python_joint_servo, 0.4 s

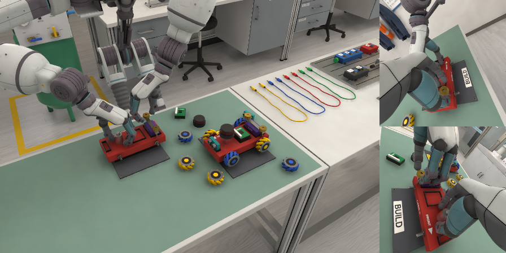R joints 89 78 -82 124 78 -41 -5, 564 -283 76, 0 0 -100, 65 76 0, 35, tips 22 31 153, 34 87 154, 9 87 154. L joints 151 0 -146 120 -31 -13 152, 522 -158 109, 0 -5 -100, -25 97 -5, 35, tips 21 -30 153, 34 -86 154, 9 -86 155. Torso joints 452. Base. Camera 1369 -455 780, -67 38 -64, 50 86 -1
right.servo_j([1.546, 1.369, -1.424, 2.160, 1.366, -0.715, -0.081])
right.gripper.move(0.035)
right.move_thumb(0.022, 0.031, 0.153)
right.move_index(0.034, 0.087, 0.154)
right.move_middle(0.009, 0.087, 0.154)
left.servo_j([2.632, 0.008, -2.551, 2.092, -0.544, -0.224, 2.648])
left.gripper.move(0.035)
left.move_thumb(0.021, -0.030, 0.153)
left.move_index(0.034, -0.086, 0.154)
left.move_middle(0.009, -0.086, 0.155)
torso.move(0.452)
base.move(0.000, 0.000, 0.000)

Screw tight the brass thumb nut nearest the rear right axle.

right.servo_j([1.537, 1.368, -1.431, 2.155, 1.353, -0.705, -0.082])
right.gripper.move(0.041)
right.move_thumb(0.021, 0.027, 0.154)
right.move_index(0.034, 0.090, 0.155)
right.move_middle(0.009, 0.087, 0.155)
left.servo_j([2.692, -0.092, -2.547, 2.179, 0.080, -0.481, 2.469])
left.move_thumb(0.022, -0.031, 0.153)
torso.move(0.450)
